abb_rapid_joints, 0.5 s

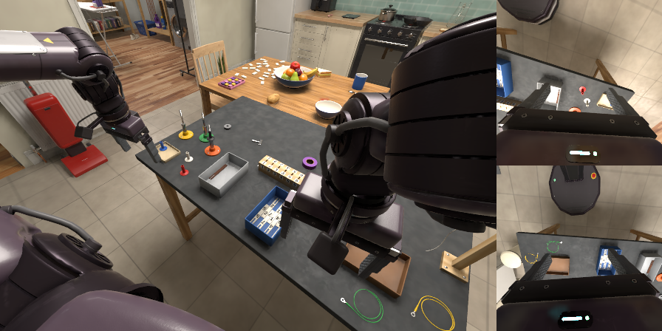R joints 154 12 -111 121 -47 50 -153, 307 19 321, 0 0 -100, 0 100 0, 110. L joints 10 125 -26 102 -61 31 105, 374 546 235, 12 -2 -99, -7 100 -3, 110. Torso joints 720. Camera 125 44 635, 62 36 -70, 50 -87 0
T_ROB_R: MoveAbsJ [154.5,12.2,-110.7,120.9,-47.5,50.3,-153.1], vmax, fine, tool0;
T_ROB_R: g_MoveTo 110.0;
T_ROB_L: MoveAbsJ [9.9,125.1,-25.7,102.4,-60.8,30.8,105.3], vmax, fine, tool0;
T_ROB_L: g_MoveTo 110.0;
Set_torso [719.8];

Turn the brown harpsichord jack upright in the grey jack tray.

T_ROB_R: MoveAbsJ [154.6,12.3,-110.8,121.0,-47.5,50.4,-153.3], vmax, fine, tool0;
T_ROB_L: MoveAbsJ [30.1,104.9,-39.1,98.6,-64.0,13.7,101.1], vmax, fine, tool0;
